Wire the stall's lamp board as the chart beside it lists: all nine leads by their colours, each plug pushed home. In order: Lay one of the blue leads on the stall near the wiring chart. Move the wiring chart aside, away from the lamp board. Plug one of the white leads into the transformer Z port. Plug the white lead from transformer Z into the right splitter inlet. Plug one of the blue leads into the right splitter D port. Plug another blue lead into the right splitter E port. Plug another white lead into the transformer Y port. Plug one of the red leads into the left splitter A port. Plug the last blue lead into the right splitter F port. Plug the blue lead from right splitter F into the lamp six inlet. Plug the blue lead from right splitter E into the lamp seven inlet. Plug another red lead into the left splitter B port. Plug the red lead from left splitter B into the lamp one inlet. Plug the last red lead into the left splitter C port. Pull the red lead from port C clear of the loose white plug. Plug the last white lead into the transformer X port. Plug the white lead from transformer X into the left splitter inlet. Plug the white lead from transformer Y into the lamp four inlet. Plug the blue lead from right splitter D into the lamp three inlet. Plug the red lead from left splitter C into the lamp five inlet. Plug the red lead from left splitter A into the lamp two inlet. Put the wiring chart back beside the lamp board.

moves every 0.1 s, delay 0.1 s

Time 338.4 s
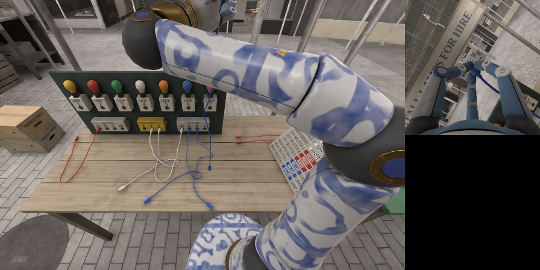C546 R511506369549483585509598515012t500488645i513505646m485507646e552535280 E500546

hold
hold
R507501502498501501500
R525504506494505504500e507501499
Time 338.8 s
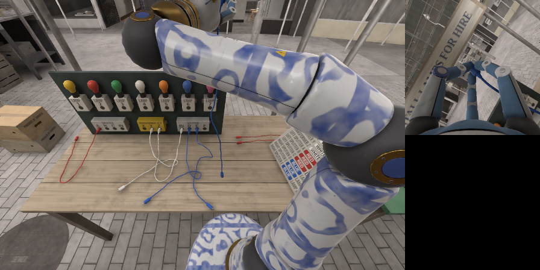C546 R513507369551485585508599513012t500488645i513505646m485507646e552535281 E500546

R550509511489509508500e513502497
R571514511483511512500e521504495
R582519506478510516500e529505493
R586521497474506520500e533506487
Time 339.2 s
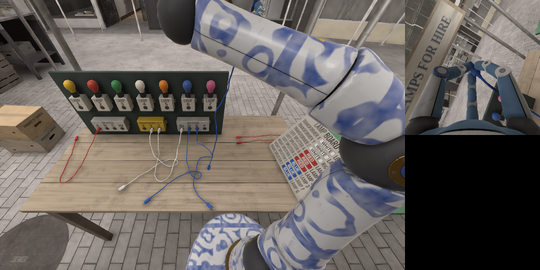C546 R543515373562517577490599487012t500488645i513505646m485507646e561537279 E500546

R582520487471500523500e532507481
R572516479471494523500e524506480
R557509475474490519500e514503484
R540503477480490514500e504500490
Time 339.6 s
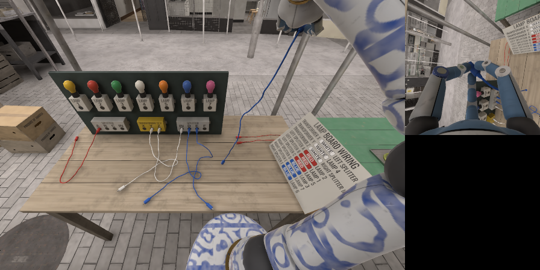C546 R568521365546558567467582453012t500488645i513505646m485507646e572539271 E500546

R526500482486492509500e497499496
R514499489491495505500e495499500
R506499494
hold
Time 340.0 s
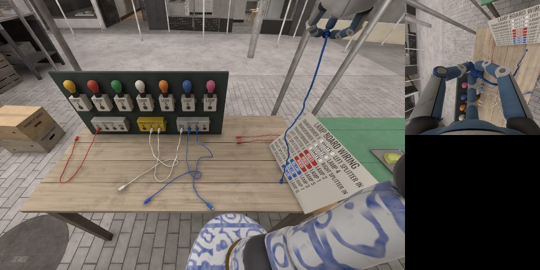C546 R576521360535571562465571439012t500488645i513505646m485507646e571539270 E500546

hold
hold
hold
hold
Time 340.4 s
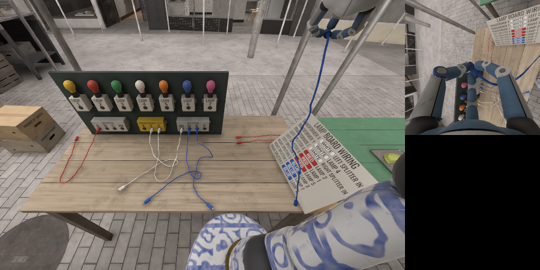C546 R576521360536571561465571439012t500488645i513505646m485507646e571539270 E500546

R499500500
hold
hold
hold
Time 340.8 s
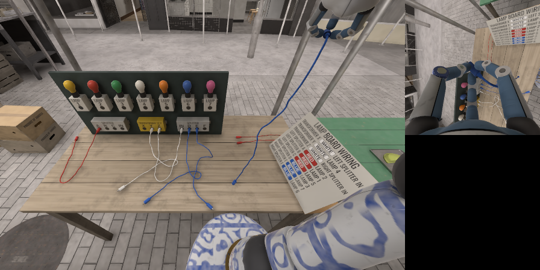C546 R576522360536571561465571439012t500488645i513505646m485507646e571539270 E500546

hold
hold
R499502501t500501500i495499498m505498498
R498504501t500501499i494499497e500499495
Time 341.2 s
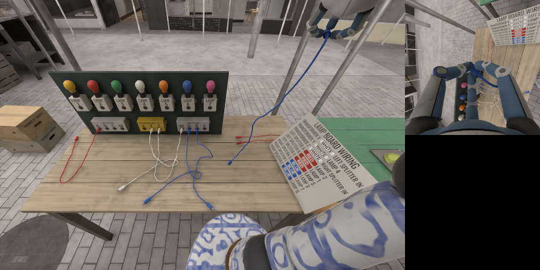C546 R575522360536571561465571439012t500488645i513505646m485507646e571539270 E500546

R498505501e499498492
R498505500e499499492
R498506500m506498498e501500495
R498506501e502501496
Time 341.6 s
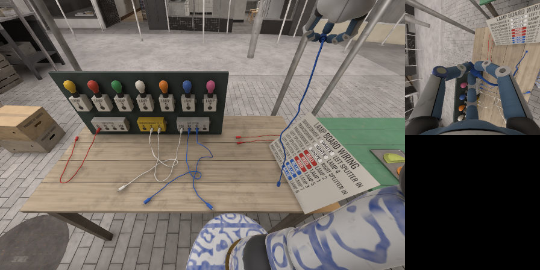C546 R574525360536571561465571439012t500488645i513505646m485507646e571538267 E500546

R498506501t500501500m506498497
R498505500
R498505500
R499505501
